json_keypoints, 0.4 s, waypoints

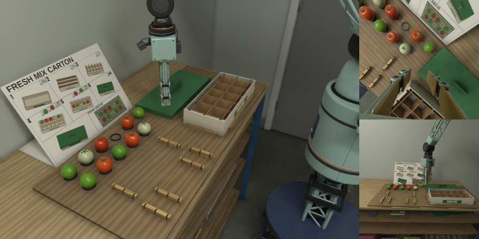R 670 369 130, -2 0 -100, 58 -82 -1, 58. Base. Camera 161 1184 695, 39 -72 -58, -88 -48 1
{"arm": {"points": [671.6, 369.2, 249.7, 647.0, 400.6, 130.0, 692.4, 336.8, 129.5]}, "base": [0.0, 0.0, 0.000]}

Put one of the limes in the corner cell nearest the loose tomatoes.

{"arm": {"points": [756.2, 397.6, 237.7, 722.1, 417.2, 117.7, 789.9, 377.9, 117.6]}}
